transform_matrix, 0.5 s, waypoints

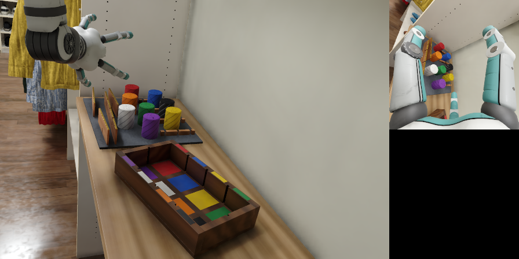R 447 209 271, 41 87 -26, 91 -40 6, 158, tips 0 -90 147, 85 -28 147, 53 73 147, -53 73 147, -85 -28 147. Base. Camera 401 -708 503, 32 85 -42, 95 -28 16
matrix: 0.051 0.912 0.407 0.447 0.267 -0.405 0.874 0.209 0.962 0.064 -0.265 0.271; gripper: 0.158; thumb: 0.000 -0.090 0.147; index: 0.085 -0.028 0.147; middle: 0.053 0.073 0.147; ring: -0.053 0.073 0.147; little: -0.085 -0.028 0.147
base: 0.000 0.000 0.000

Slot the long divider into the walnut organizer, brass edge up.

matrix: 0.052 0.912 0.406 0.447 0.268 -0.405 0.874 0.209 0.962 0.064 -0.266 0.271
base: 0.044 0.049 0.001
